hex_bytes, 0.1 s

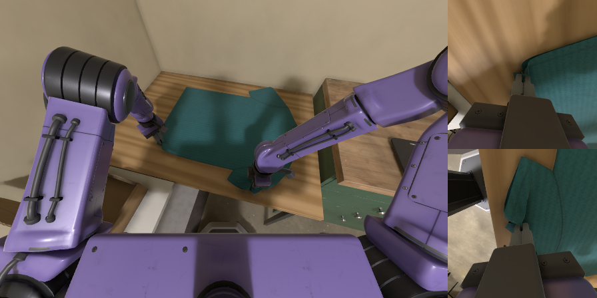R 129 584 202, -1 100 -4, 3 5 100, 4. L -308 585 417, 0 100 -2, 68 2 73, 5. Base. Head 0 58. Camera 606, 0 85 53, 100 0 0

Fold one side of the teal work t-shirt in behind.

80C7D57D3842817806EF37E87D47D48167FD7DFED9800800800800800
